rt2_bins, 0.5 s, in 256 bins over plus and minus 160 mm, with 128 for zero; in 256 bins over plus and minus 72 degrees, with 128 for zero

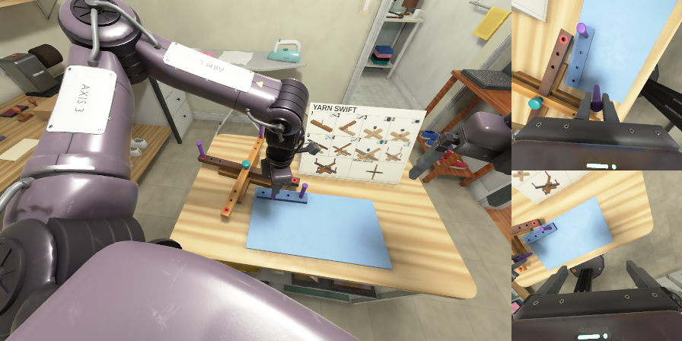R 454 -190 375, 0 0 -100, 0 -100 0, 110. L 425 131 183, 0 0 -100, -82 -57 0, 19. Base. Head 28 51. Camera 124 36 642, 56 30 -78, 47 -88 0

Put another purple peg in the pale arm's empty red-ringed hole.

0 128 128 128 128 128 128 0 89 181 126 128 127 99 255 128 128 128 128 128
